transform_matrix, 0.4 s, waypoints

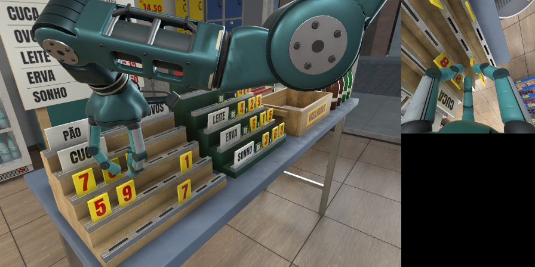R 469 170 138, 7 -1 -100, -44 90 -4, 20, tips 0 -18 152, 16 9 153, -16 9 152. Camera 113 376 354, 60 -71 -38, -77 -63 -3
matrix: -0.894 -0.443 0.071 0.469 -0.444 0.896 -0.008 0.170 -0.061 -0.038 -0.997 0.138; gripper: 0.020; thumb: 0.000 -0.018 0.152; index: 0.016 0.009 0.153; middle: -0.016 0.009 0.152

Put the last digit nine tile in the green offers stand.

matrix: -0.893 -0.444 0.070 0.468 -0.445 0.896 -0.001 0.183 -0.062 -0.032 -0.998 0.126; thumb: 0.000 -0.018 0.153; index: 0.015 0.009 0.152; middle: -0.016 0.009 0.153
